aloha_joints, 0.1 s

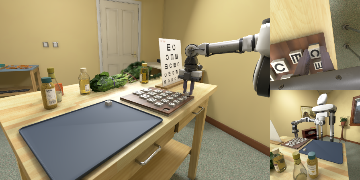R joints 99 103 -96 106 -78 81 95, 578 -355 45, 0 0 -100, -100 0 0, 24. Torso joints 655. Base. Camera 284 430 288, 63 -72 -29, -75 -66 1
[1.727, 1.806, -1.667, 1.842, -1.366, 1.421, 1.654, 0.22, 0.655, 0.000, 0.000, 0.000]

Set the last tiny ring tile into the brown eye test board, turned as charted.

[1.726, 1.795, -1.683, 1.846, -1.383, 1.407, 1.657, 0.00, 0.655, 0.000, 0.000, 0.000]
